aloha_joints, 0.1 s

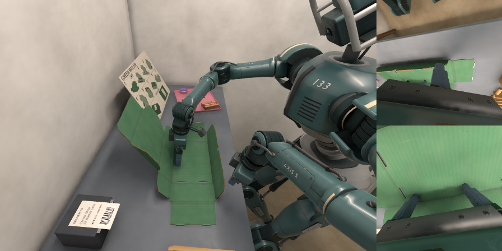R joints 79 14 -94 73 -102 79 -120, 531 -41 16, 8 -1 -100, -1 100 -1, 110. L joints 98 62 -109 138 72 -63 52, 350 167 93, 23 -22 -95, 47 88 -9, 0. Torso joints 338. Base. Camera 505 595 615, -2 -81 -58, -100 1 2
[1.706, 1.083, -1.902, 2.405, 1.265, -1.108, 0.912, 0.00, 1.387, 0.243, -1.649, 1.271, -1.783, 1.373, -2.088, 1.00, 0.338, 0.000, 0.000, 0.000]

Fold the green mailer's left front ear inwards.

[1.632, 1.098, -1.902, 2.399, 1.168, -1.094, 1.202, 0.00, 1.377, 0.218, -1.675, 1.249, -1.792, 1.392, -2.093, 1.00, 0.337, 0.000, 0.000, 0.000]
